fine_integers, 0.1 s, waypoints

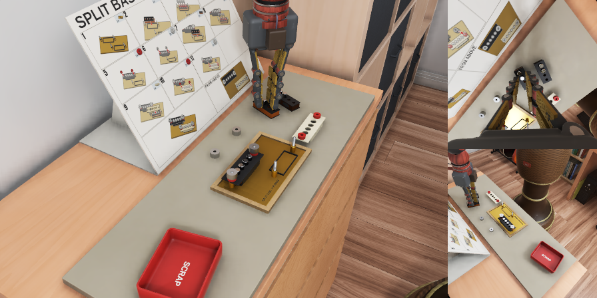R 670 16 829, -1 0 -100, -84 -55 1, 16. Camera 481 785 1335, 26 -73 -63, -94 -34 0
66977,1607,82916,27597,-14962,-133,1634

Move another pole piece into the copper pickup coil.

67018,1617,82955,27680,-14891,-142,2037
